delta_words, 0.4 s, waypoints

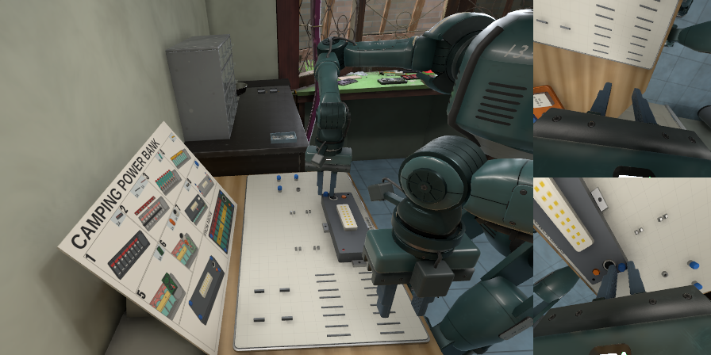R 137 446 653, -1 100 0, -97 0 25, 19. L 163 361 246, 0 100 1, 100 0 2, 37. Base. Camera 499, -3 52 85, 100 5 0

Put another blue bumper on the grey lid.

R left 5 up 15 away 3 tipaway 0 L right 0
